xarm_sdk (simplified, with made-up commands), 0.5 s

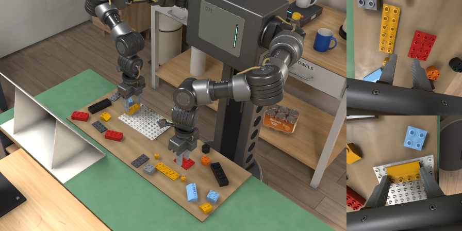R 472 -144 54, 0 0 -100, -100 -8 0, 56. L 550 212 69, 0 0 -100, -100 -6 0, 29. Base. Camera 1321 879 1172, -55 -51 -66, -70 71 3
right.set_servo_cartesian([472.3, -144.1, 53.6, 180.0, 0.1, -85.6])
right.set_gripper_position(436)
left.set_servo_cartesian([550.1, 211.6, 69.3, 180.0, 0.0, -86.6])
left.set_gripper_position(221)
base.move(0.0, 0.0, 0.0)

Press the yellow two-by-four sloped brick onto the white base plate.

right.set_servo_cartesian([472.7, -145.9, 45.7, 180.0, 0.1, -86.1])
right.set_gripper_position(359)
left.set_servo_cartesian([550.1, 211.3, 69.3, 180.0, 0.0, -86.7])
